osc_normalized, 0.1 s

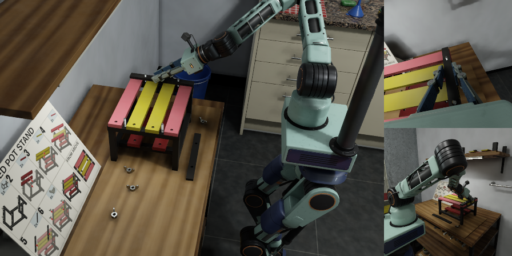R 566 -105 205, 82 1 -57, 0 -100 0, 25. Base. Camera 279 1202 1064, 9 -77 -64, -99 -16 5

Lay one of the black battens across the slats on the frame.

[0.000, 0.000, 0.000, 0.000, 0.000, 0.000, 0.45, 0.000, 0.000, 0.000]
